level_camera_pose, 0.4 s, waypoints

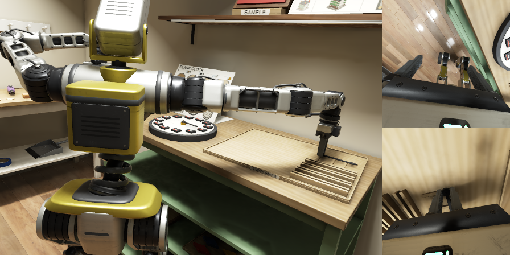R 536 358 987, 0 100 0, 62 0 78, 19. L -359 217 1107, 0 100 0, 100 0 0, 110. Base. Camera 388, 2 29 96, 100 -8 0
R634590497500600500562500578019 L410554527500600500600500500110 B500500500

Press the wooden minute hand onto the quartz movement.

R629577499500600500557500582000
